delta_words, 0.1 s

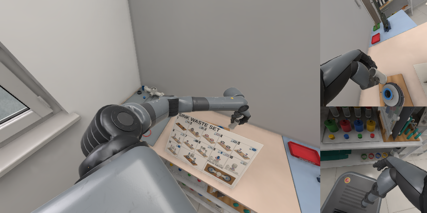R 152 985 -51, -52 85 8, 78 43 46, 96, tips 17 -13 122, 29 106 123, 6 107 125, -18 107 121. L 481 552 401, 1 100 0, -100 1 7, 23, tips 16 -27 123, 25 -66 124, 6 -67 124, -14 -43 56. Base. Head 54 46. Camera 1569, 0 72 70, 100 0 0

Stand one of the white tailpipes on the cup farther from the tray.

R right 0t500500500i500500500m500500500r500500500 L right 1 up 1 near 1 tipaway 0 close 15t503477492i499513496m500512496r500500500 B500500528 E499500
